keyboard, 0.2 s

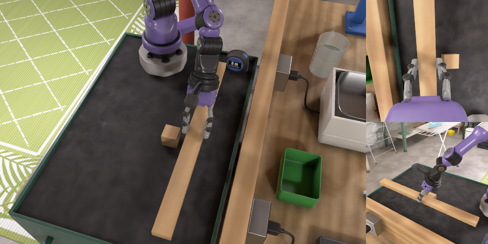R 28 642 470, -12 91 -40, -96 0 29, 39. Camera 720, 0 79 61, 100 1 0

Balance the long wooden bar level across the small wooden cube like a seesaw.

> a13 r1 w5 x10
